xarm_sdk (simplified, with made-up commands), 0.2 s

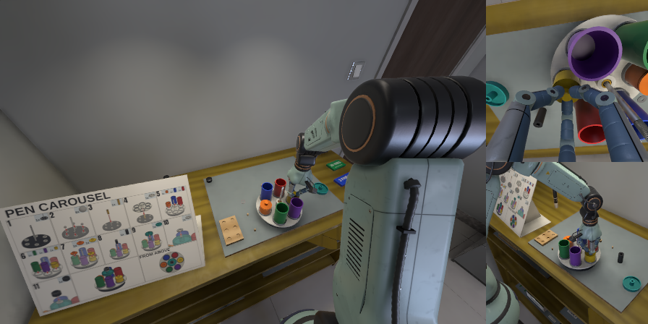R 397 -205 106, 1 -1 -100, 62 78 0, 9, tips 0 -13 146, 10 6 146, -11 7 146. Base. Camera 51 177 648, 72 -30 -62, -38 -93 0
arm.set_servo_cartesian([397.2, -205.1, 105.8, 179.8, 0.8, 141.6])
arm.set_gripper_position(55)
arm.move_thumb(0.0, -12.9, 145.6)
arm.move_index(10.2, 6.1, 145.7)
arm.move_middle(-11.1, 6.9, 145.8)
base.move(0.0, 0.0, 0.0)

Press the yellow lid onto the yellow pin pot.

arm.set_servo_cartesian([397.3, -205.2, 110.0, 179.8, 0.8, 141.6])
arm.set_gripper_position(57)
arm.move_thumb(0.0, 6.9, 133.8)
arm.move_index(-14.6, -7.6, 127.8)
arm.move_middle(13.7, -7.5, 127.8)
base.move(-0.1, 0.1, 0.0)
